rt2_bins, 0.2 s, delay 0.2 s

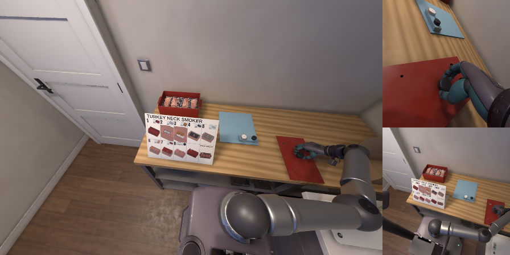R 455 -483 39, 0 0 -100, 76 65 -1, 31, tips 15 24 124, 24 70 126, 5 69 125, -10 40 60, -21 41 54. Base. Camera 15 160 793, 60 8 -80, 13 -99 0

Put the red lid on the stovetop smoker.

0 130 132 140 128 128 124 213 128 128 128 128 128 128 128 128 128 127 129 127 128 128 128 128 128 128
